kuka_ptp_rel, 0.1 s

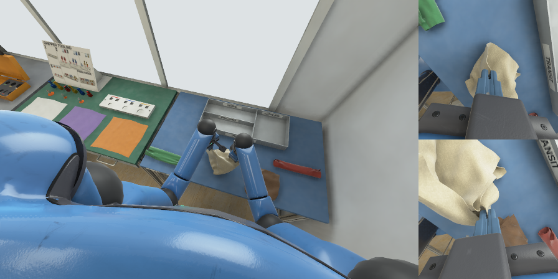R joints -29 9 94 -4 -96 -33, 475 -17 117, 15 1 -99, 86 -49 12, 3. L joints -12 4 107 -1 -103 66, 475 134 151, 15 -1 -99, 80 -58 12, 3. Torso joints 808. Base. Camera 95 20 897, 49 15 -86, 29 -96 0

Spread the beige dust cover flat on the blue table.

R: PTP_REL {A1 -0.14, A2 -0.38, A3 2.06, A4 -0.55, A5 -0.06, A6 3.10}
R: GRIP(1.1)
L: PTP_REL {A1 0.80, A2 -0.40, A3 1.50, A4 0.24, A5 0.59, A6 1.33}
L: GRIP(0.7)
